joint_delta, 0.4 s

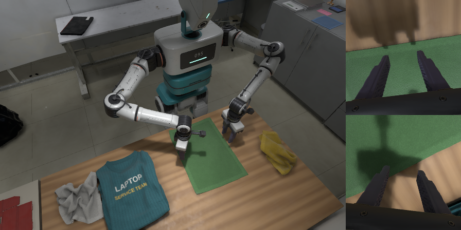R joints 89 51 -103 108 -95 77 9, 434 -233 885, 0 0 -100, 75 -67 0, 54. L joints 102 11 -120 89 103 -63 -22, 455 31 884, 0 0 -100, 100 -7 0, 54. Torso joints 397. Base. Camera 870 -481 1835, -57 26 -78, 44 90 -3

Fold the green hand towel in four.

R483495493491485484333497 L482497495491488510497497
